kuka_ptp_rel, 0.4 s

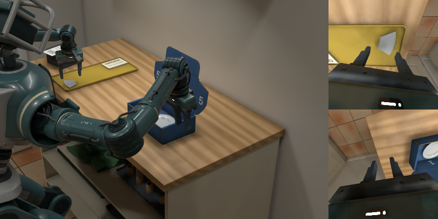R joints 140 75 -121 106 101 -95 29, 416 -400 171, 17 0 -99, 0 100 0, 37. L joints 92 74 -88 115 81 -98 116, 405 381 51, 5 20 -98, -97 25 0, 69. Torso joints 259. Base. Camera -408 -1403 964, 52 70 -50, 80 -60 0

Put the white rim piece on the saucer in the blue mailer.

L: PTP_REL {A1 -3.28, A2 0.69, A3 -1.42, A4 1.12, A5 -2.67, A6 3.60, A7 1.10}
L: GRIP(67.7)
